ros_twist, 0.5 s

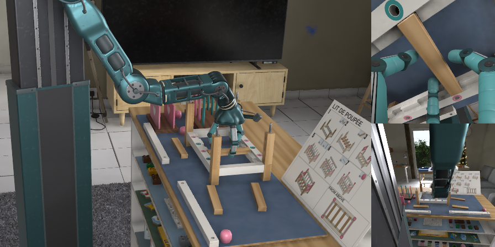R 186 487 64, 5 -2 -100, 20 -98 3, 53, tips 0 -34 152, 30 17 152, -30 17 153. Base. Camera 1487 -546 795, -78 51 -36, 54 84 4

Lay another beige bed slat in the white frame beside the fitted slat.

twist: {linear: {x: 0.057, y: -0.025, z: 0.127}, angular: {x: 0.02, y: 0.01, z: -0.24}}
gripper: {position: 0.053}
thumb: {thumb_x: 0.000, thumb_y: 0.000, thumb_z: 0.000}
index: {index_x: 0.000, index_y: 0.000, index_z: 0.000}
middle: {middle_x: 0.000, middle_y: 0.000, middle_z: 0.000}
cmd_vel: {linear: {x: 0.000, y: 0.000}, angular: {z: 0.000}}
